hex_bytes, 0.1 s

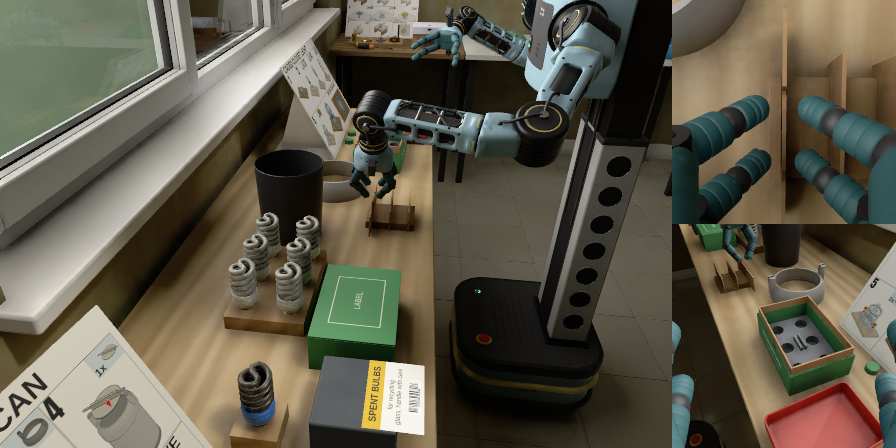R 295 354 1609, -53 30 -79, -83 0 56, 112, tips 19 -66 131, 19 66 131, -19 66 131, -19 -66 131. L 85 529 1069, 6 92 40, 99 0 -15, 15, tips 19 15 131, 19 -16 131, -19 -16 131, -19 15 131. Base. Camera 1373, 0 51 86, 100 0 0

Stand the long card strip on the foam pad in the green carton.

7FE8027FD8008008000008008008008008008008008008008008008007EA7FB84B800800800DED800800800800800800800800800800800800800800800
